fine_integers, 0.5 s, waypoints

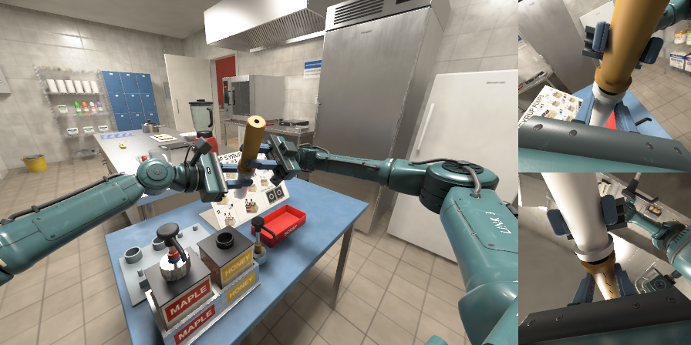R 480 -203 376, -15 96 23, -80 2 -60, 34. L 533 -213 305, 13 -97 -22, -81 2 -59, 33. Base. Camera 112 -42 498, 83 -42 -38, -45 -89 0
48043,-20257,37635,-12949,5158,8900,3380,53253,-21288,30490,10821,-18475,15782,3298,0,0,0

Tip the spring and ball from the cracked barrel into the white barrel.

46795,-20798,39174,-13508,4486,7809,0,57553,-20087,26742,10786,-18505,15816,37,1,14,-1
